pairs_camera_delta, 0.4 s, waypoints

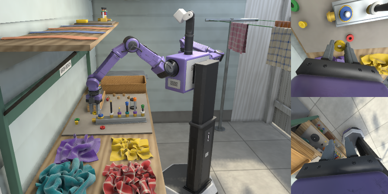R 363 -320 2324, 0 94 33, 91 14 -39, 33. L -334 100 1591, -1 94 33, 97 8 -21, 33. Base. Camera 749, 0 -94 -33

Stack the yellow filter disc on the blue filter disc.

R: position x=+0 y=+0 z=+0 | L: position x=+21 y=-47 z=+58 rotation rx=+0.3 ry=-9.4 rz=-3.9 grip=-10 | base forward=+0 left=+0 turn_left=+0.0
